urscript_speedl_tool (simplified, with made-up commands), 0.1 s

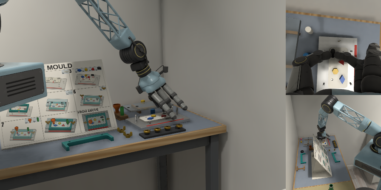R 77 351 1360, 44 88 17, 44 -5 -90, 7, tips 0 -18 158, 30 112 167, 0 13 160, -30 110 168. Camera 1198, -1 21 98, 100 5 0

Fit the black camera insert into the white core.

speedl(in_tool([-0.021, -0.002, 0.036, -0.02, 0.00, 0.04]), a=5)
rq_move(255)
set_thumb([0.000, 0.000, 0.000])
set_index([0.000, 0.000, 0.000])
set_middle([0.000, 0.000, 0.000])
set_ring([0.000, 0.000, 0.000])
